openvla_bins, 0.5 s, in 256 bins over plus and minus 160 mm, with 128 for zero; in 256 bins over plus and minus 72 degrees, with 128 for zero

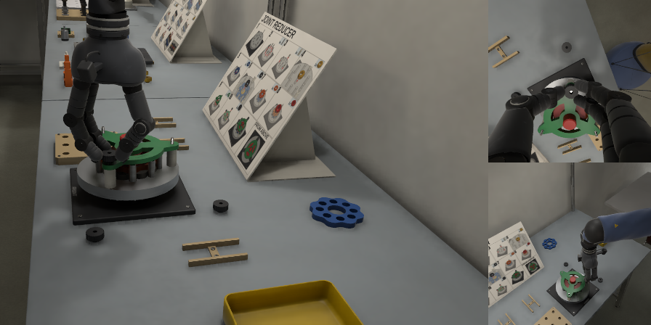R -211 -23 820, -8 91 41, -97 -17 17, 15, tips 0 -20 176, 15 18 178, -15 19 178. Base. Camera 450, 8 -91 -41

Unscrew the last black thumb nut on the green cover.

127 127 129 135 44 90 1 128 128 128 128 128 128 128 128 128 128 128 128
